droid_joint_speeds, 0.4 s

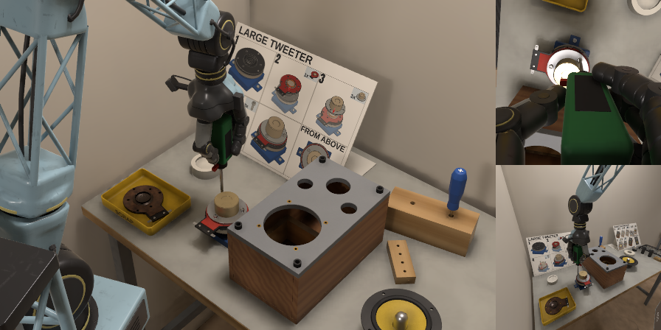R joints 23 12 13 124 -5 42 3, 555 -103 218, 3 -2 -100, 99 -15 4, 36, tips 0 -23 177, 30 23 180, 0 36 179, -30 17 178. Torso joints 476. Camera -487 -548 1125, 72 26 -65, 33 -94 -2

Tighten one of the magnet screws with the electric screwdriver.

[0.00, 0.03, -0.01, 0.01, -0.01, -0.04, 0.01, 0.87, 0.000, 0.000, 0.000, 0.000, 0.000, 0.000, 0.000, 0.000, 0.000, 0.000, 0.000, 0.000, 0.000]
